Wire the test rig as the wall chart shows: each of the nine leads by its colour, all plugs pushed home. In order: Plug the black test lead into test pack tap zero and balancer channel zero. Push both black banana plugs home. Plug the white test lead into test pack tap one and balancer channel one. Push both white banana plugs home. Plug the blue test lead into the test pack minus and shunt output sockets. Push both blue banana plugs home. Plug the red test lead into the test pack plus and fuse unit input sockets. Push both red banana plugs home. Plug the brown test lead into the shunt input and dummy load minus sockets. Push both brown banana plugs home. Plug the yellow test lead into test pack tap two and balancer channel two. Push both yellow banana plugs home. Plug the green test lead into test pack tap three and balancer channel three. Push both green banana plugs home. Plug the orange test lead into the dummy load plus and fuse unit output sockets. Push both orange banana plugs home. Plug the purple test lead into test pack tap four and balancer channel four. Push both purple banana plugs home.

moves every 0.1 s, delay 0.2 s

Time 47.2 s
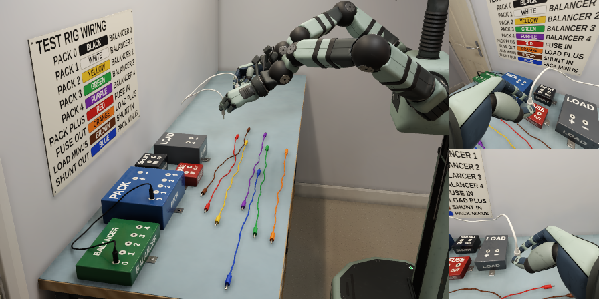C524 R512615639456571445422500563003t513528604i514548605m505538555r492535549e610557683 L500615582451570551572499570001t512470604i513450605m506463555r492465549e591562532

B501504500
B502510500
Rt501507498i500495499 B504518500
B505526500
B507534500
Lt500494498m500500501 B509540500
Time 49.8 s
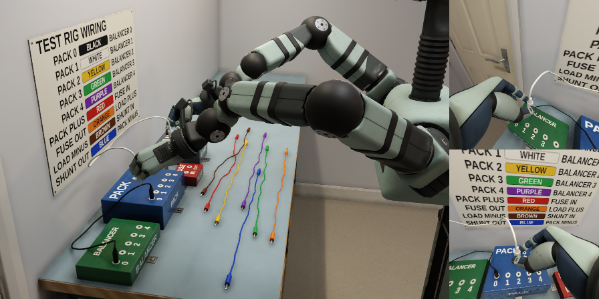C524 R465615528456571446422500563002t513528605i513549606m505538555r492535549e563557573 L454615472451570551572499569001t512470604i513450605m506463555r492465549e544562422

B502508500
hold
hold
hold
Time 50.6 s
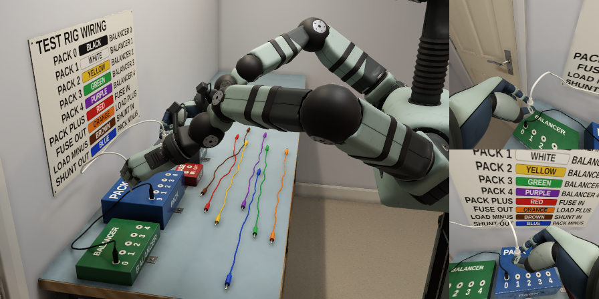C524 R463615522456571445422500563002t513528605i513549606m505538555r492535549e560557566 L451615466451570551572500569001t512470604i513450605m506463555r492465549e541562415

hold
hold
R492508505499490500500 L494510503500489501500
R483517509498480501500 L486524505500478502500
R480529513498479501500t500507498i501494498 L484538509500476502500t501494499i501507498
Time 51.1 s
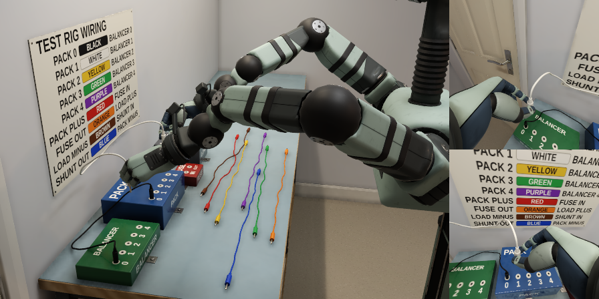C524 R463615522457571445421500562002t513528605i513549606m505538555r492535549e560559567 L451615465450570551571499570001t512470604i513450605m506463555r492465549e540562418

R485534511499483501500t500508497i501493497m500500499r500500499 L488544508499481501500t501492498i501509497m500499499r500499499
R492534504499489501500t500507498i501494498 L495545502500488501500t501493499i501507498
R498530500500494501500t500505498 L499541498500493501500t501494498i501506498
R501526498 L501535497
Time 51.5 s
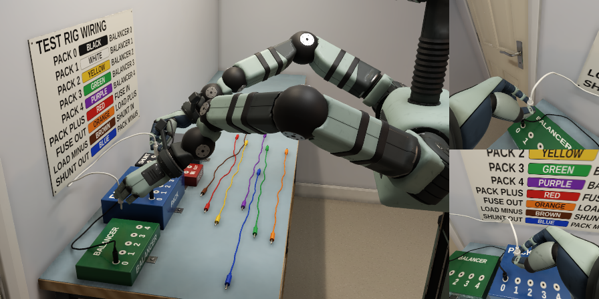C524 R456626525471570434409501541002t513529604i513549605m505538555r492535549e555569573 L444629467437570535549501587001t512470605i513450605m506463555r492465549e532568433

R501522500i501494498r500500501 L500530500
R500519501 L500525501r500501501
R500515501 L501520501
R501508500 L501511500
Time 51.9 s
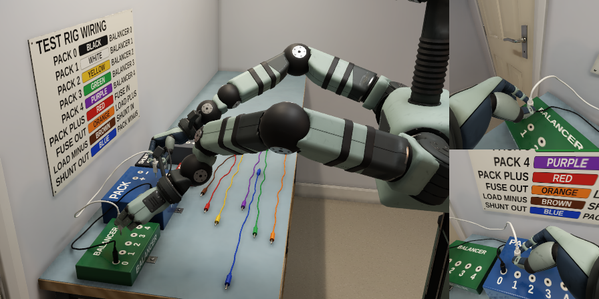C524 R455637525475570433407500536002t512528604i513549605m505538554r492535548e552576573 L444644467434569531544501590002t512470604i513450605m506462554r492464548e528577439

hold
hold
hold
hold
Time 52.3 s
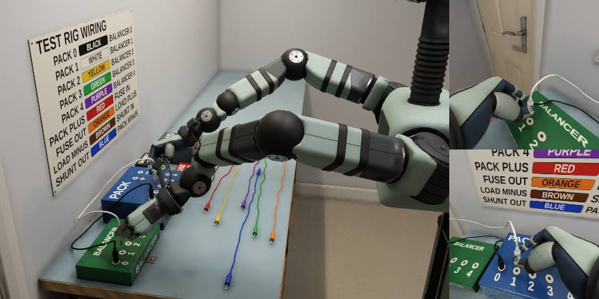C524 R455642525474569433407500536003t512528604i513548605m505538554r492535549e551579573 L443650467434569531544501590002t512470604i513450605m506462554r492465549e527580440

hold
hold
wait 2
R502506499499500503500 L502506500502500501500
R503513498498500505500 L502513500503500501500
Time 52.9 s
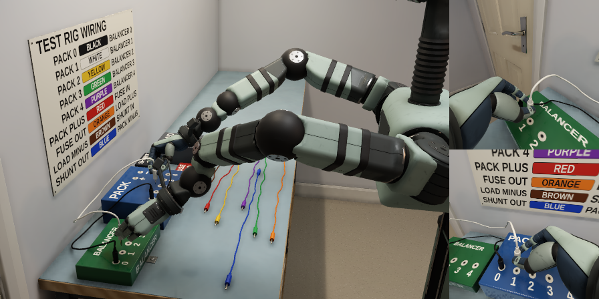C524 R455642525474569433407500536003t512528604i513548605m505538554r492535549e551579573 L443650467435569531544501590002t512470604i513450605m506462554r492465549e527580440

R502514498499500504500 L501514499503500501500
R501509499 L500508499
R501506500 L501506500
R502505500 L502504500
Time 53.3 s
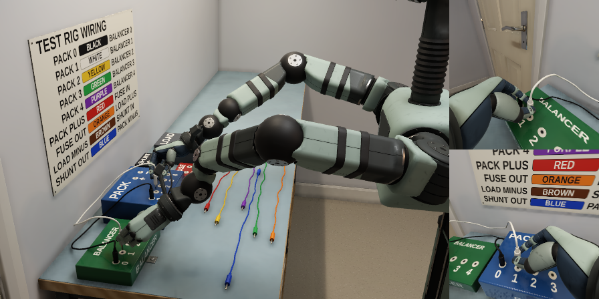C524 R455646525471567432407497536003t512528604i513548605m505538554r492535549e551582574 L443654467434567533544499590002t512470604i513450605m506462554r492465549e526583439

R502503500 L502502500
hold
hold
hold
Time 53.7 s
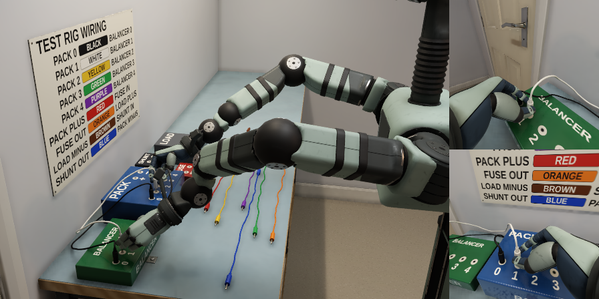C524 R455648525471567432407496536002t513528604i513548605m505538554r492535549e550584574 L443656467434567534544499590002t512470604i513450605m506462554r492465549e526584439

hold
hold
R502500501 L501500501
L502501501
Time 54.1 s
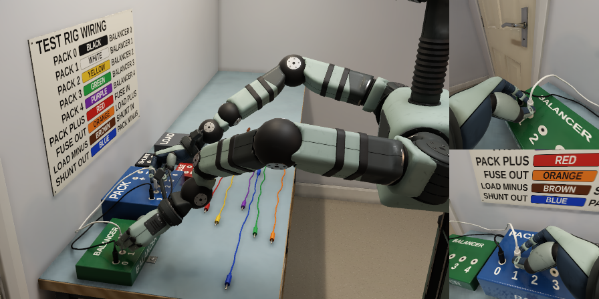C524 R455648525471567432407496536002t513528604i513548605m505538554r492535549e550584574 L443656467434567533544499590002t512470604i513450605m506462554r492465549e526584439

R502501501 L502502501
R502502500 L502502500
R502503500 L501503500t501492498
R501504500t501507498m500500501 L501504500t501491498i501507498r500499499
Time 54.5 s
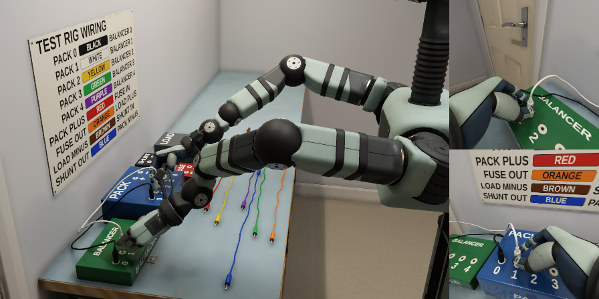C524 R455648525471567432407496536002t513528604i513548605m505538554r492535549e550584574 L444656467434567533544499590002t513470604i513450605m506462554r492465549e526584439

R501504500t500508498i501493498m500499500r500500499 L501504500t500489497i501509497m500500499
R501505500t500510497i501492497m500500499 L501505500t500489496i501510496r500499498
Rt500511497i502490497r499501498 Lt500488496i502512496
Rt500511497i502489496m500501498 Lt501486495i502513495m500500499
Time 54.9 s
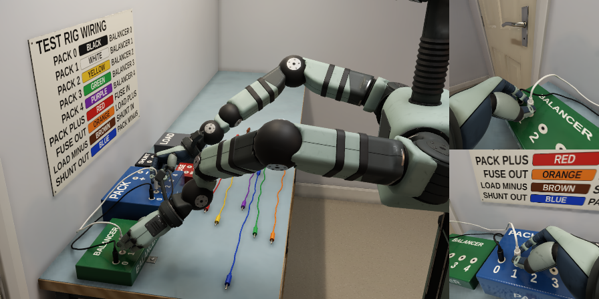C524 R455649525471567432407496536002t514529604i513548605m505537555r492535549e550584574 L444657467433567533544499590001t513470605i513450605m506462554r492464548e525585440

Rt500513496i502488495
Rt499512496
hold
hold
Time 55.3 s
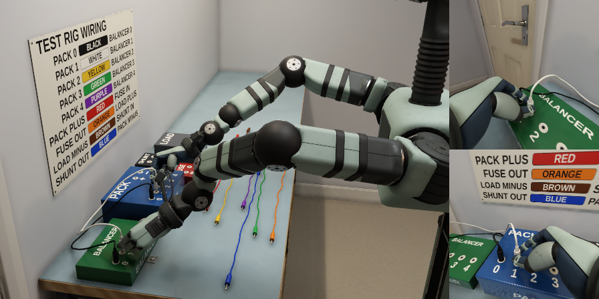C524 R455649525471567432407496536002t514529604i514548605m505538553r491536547e550585574 L444658467433567533544499590000t513469604i513451605m506462553r492464547e525586440

R501504499
R501505499
hold
hold
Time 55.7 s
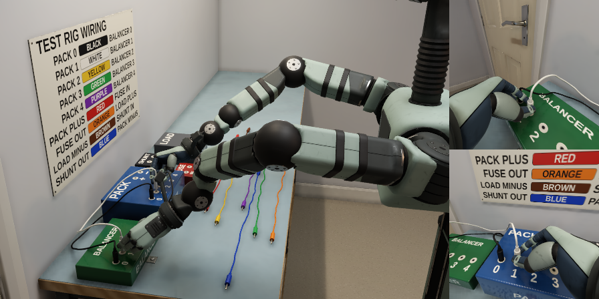C524 R455649525471567432407496536002t514529604i514548605m505538553r491536547e550585574 L444658467433567533544499590000t513469604i513451605m506462553r492464547e525586440

hold
hold
hold
Rt499508497i501492497 Lt500491497i501508497
R502500499t500502499i500498499 L501500501t500498499i500502499
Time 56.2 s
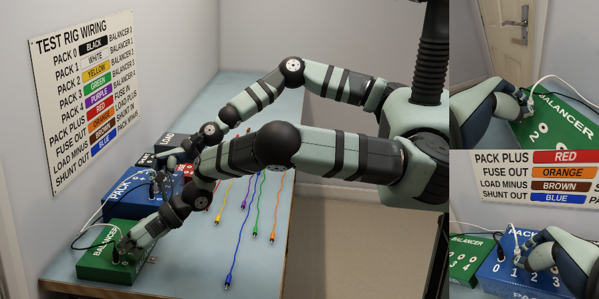C524 R455650525471567432407496536002t514529604i513548605m505538553r491536547e550585574 L444658467434567533544499590000t513469604i513451605m506462553r492464547e525585440

R501499499501500499500t500499500i500501500 L500499501499500499500t500501500i500499500
R501497498503500498500 L499497502498500497500
R500493494507500497500t500499500 L497493503496500493500t500501500i500499500
R500488490511500495500t500499500i500501500 L494489505494500490500t500501500
R499485487514500493500t500496500i500503500 L491487506493500487500t500504500i500497500
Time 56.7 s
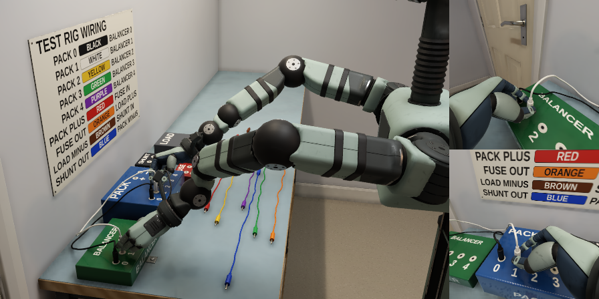C524 R455650525472570434407497536004t514528604i513550605m506538553r491536547e550584573 L443658467436570532544499590003t513471605i513449605m506462553r492464547e525585441

R499487487515500492500t500495500i500506500m500498503r500499503 L491488507492500485500t500507500i500493500m500501503r500501503
R498491487516500492500i499506500m500499503r500499504 L491492507492500484500m500502504r500502505
R498496488515501493500t499497500m500499506r500499504 L492497507492500485500i499494500m500502506r500502506
R499504493509501496500m500498504r501499505 L496505505495501491500i500499500m500500505r500501505
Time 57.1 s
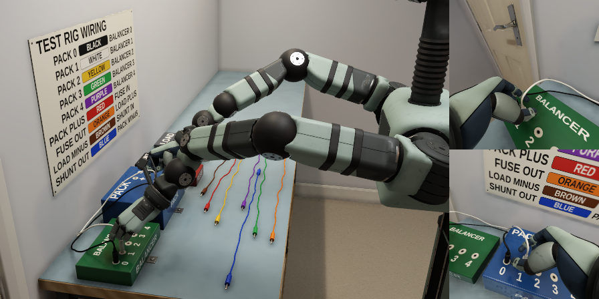C524 R455645520480584449406499535009t513524604i513554605m506537554r491536548e549577562 L440653470451584524544500590009t513476605i513444605m506463554r492465548e526584450

R501513497m500498504 L500512503i500501500m499499505
R503517500501500500500m500499504r500499503 L501516500500500500500m499499505r500500502
R502518499m500501504 L501518500m499499504
R502517499m499501504r500500501 L501517500m500499504r500500501
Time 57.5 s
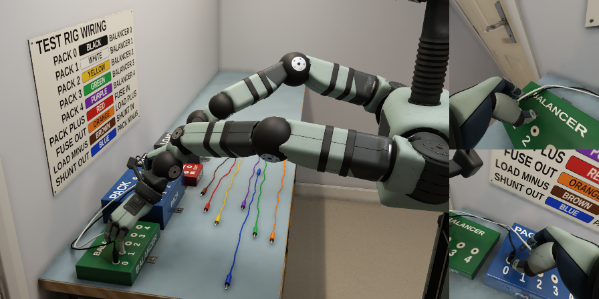C524 R454648518484590459407500536012t513522604i512557605m506535558r492534554e548577552 L438656471461590519545500590013t513478604i513442605m505464559r492466554e526591462

R501517499m499501504 L501517501m500499505
R501516499m499502505r500500502 L501517500m500499505
Lm500499505
Rm500503505 L501512499m500498506
